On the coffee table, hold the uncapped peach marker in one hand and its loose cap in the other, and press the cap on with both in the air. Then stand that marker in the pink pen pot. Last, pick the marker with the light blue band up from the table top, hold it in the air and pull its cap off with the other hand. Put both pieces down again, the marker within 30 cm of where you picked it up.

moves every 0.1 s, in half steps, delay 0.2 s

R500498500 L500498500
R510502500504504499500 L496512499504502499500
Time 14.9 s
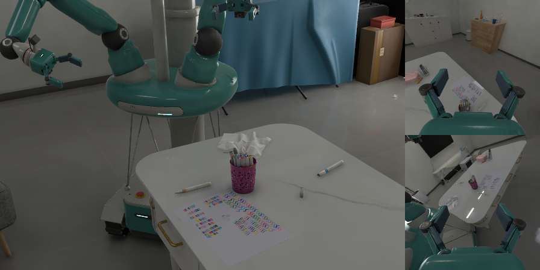C526 R391622619589530467457536417096e358566696 L517577599473521406404501528096e518542720

R527510500510510500500 L488534495512508497500
R547518497516516500500 L481560490519512493500
R558526494521522501500 L476580487524516490500
R567532494525524500500 L472592484528518489500
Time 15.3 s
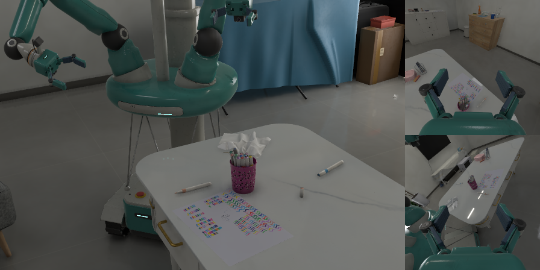C526 R395624618588531464453541422096e359565697 L515582598470527409405501532096e519542718

R569532496525526500500 L472596484528520489500
R569532496525526500500 L472598484528520489500
R569532496527526500500 L470598485528520489500
R571532495527526500500 L470598485528522487500
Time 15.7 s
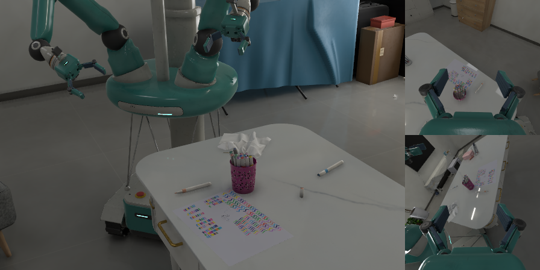C526 R410631617580539454440553440096e365560697 L509603594461548422411501545096e523542706

R571532495527526500500 L470600485527522485500
R569532496527526500500 L470600485525522486500
R569532498525526500500 L470600485523524484500
R569532498525526500500 L470600485521524485500
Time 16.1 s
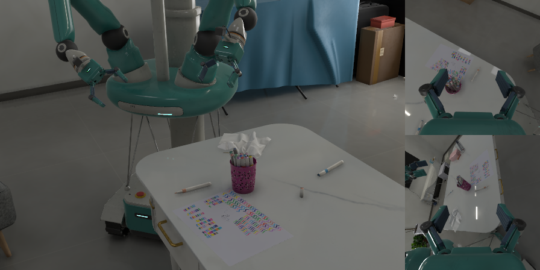C526 R425639616570549448431564466096e373558694 L502626591455567441419498559096e527545687

R567530496525526500500 L470600485521524483500
R557526497522522499500 L472600484518522481500
R547522499518516500500 L471600482516522482500
R529512499510512500500 L469600483514522482500
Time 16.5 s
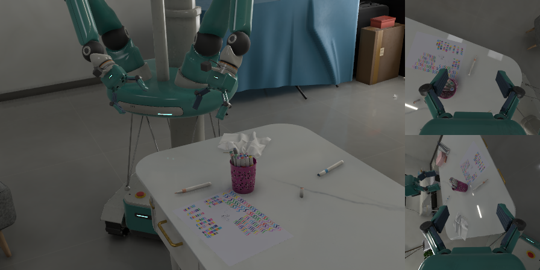C526 R440646615560559446427568492096e384557689 L495649587456581462432497573096e528553666

R512502499 L470600485510522483500
L472596484508522482500
L473594484506522482500
L476582485505518485500
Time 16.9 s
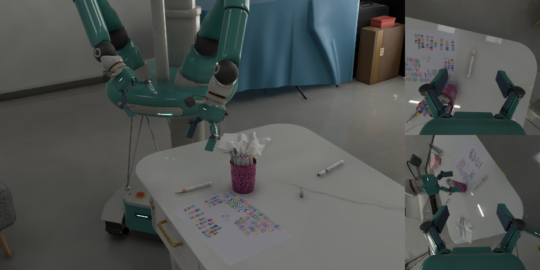C526 R446649615556563446427568502096e390557686 L488672583462590478445497583096e524566647

L481564490503514487500
L488538495502510491500
L496514499
hold
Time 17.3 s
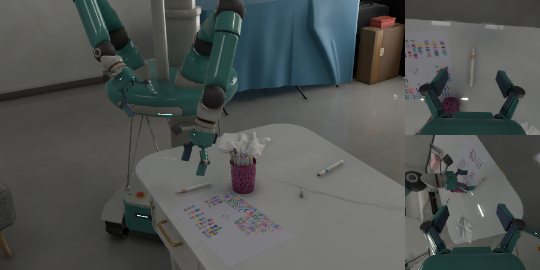C526 R445649615556562446427568502096e390557686 L483689580470594486456499590096e517579634

hold
hold
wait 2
R500496502 L500494500
hold
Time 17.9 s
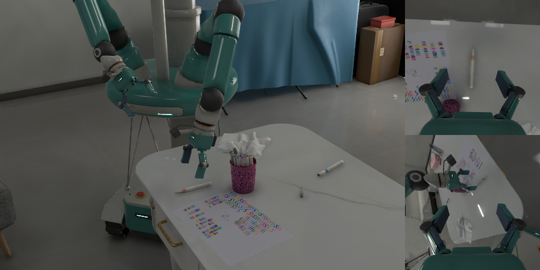C526 R445649615557562446427568502096e390557686 L483690580470594486457500590096e516581633

hold
R500496500
hold
L500500500498500500460
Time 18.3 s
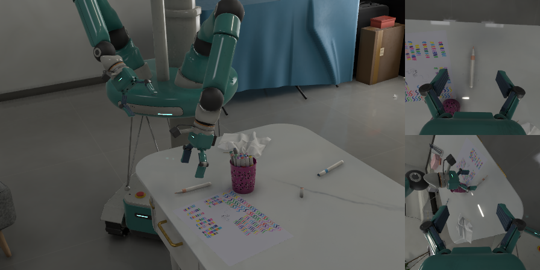C526 R445649615557562446427568502096e390557686 L483690580470594486457500590096e516581633

L496516499498498500460
L491532498500498500460
L488542495500500498460
L486544495500500498460
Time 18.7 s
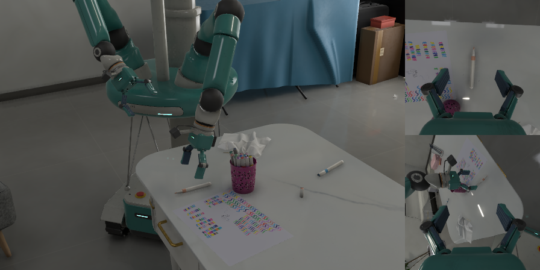C526 R445649615557562446427568502096e390557686 L483691579470594485456500590089e516582632

L489536497500498500467
L493526498
L496518499
L498512499
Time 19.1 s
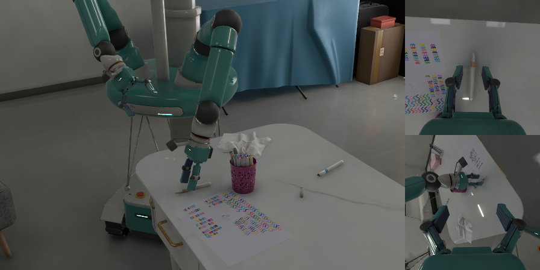C526 R445649615556562446427568502096e390557686 L480701578471594485456500590034e514589628

hold
L500502502500500500490
L500502502500500500470
hold
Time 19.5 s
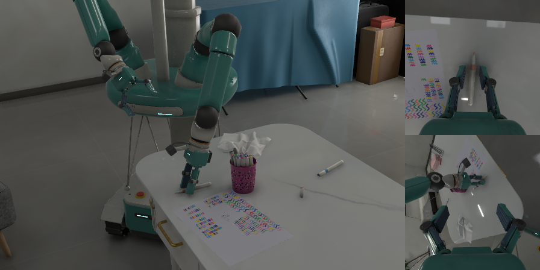C526 R445649615557562446427568502096e390557686 L479703578471594485455500589030e513591627

hold
L500502500
hold
hold
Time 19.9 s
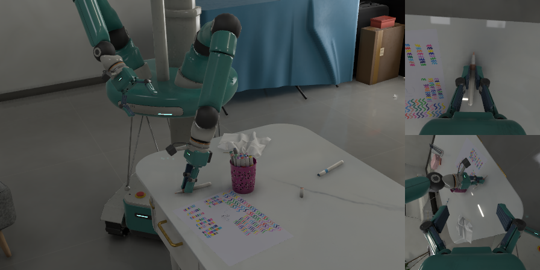C526 R445649615557562446427568502096e390557686 L479703578471594485455500589011e513591627

hold
R500498500500500500460 L500480500
R500498500500500500460 L498456500500498502500
R500496502500500500460 L489430505504486507500
